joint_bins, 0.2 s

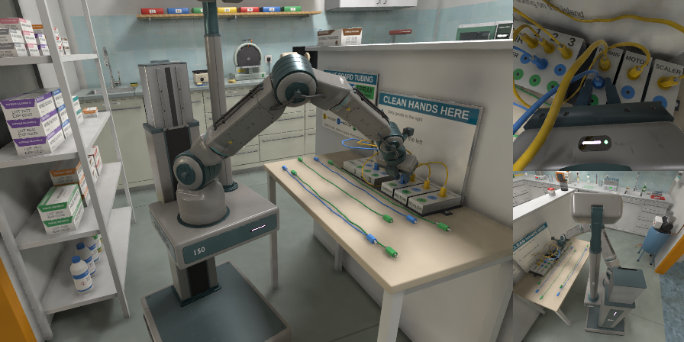R joints -32 46 39 92 2 19 -46, 329 612 762, -11 62 -77, 99 16 -1, 24. Torso joints 320. Base. Camera 884 -295 1193, -79 48 -37, 53 84 -5

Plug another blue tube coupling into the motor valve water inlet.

131 125 130 131 129 128 128 71 128 128 128 128
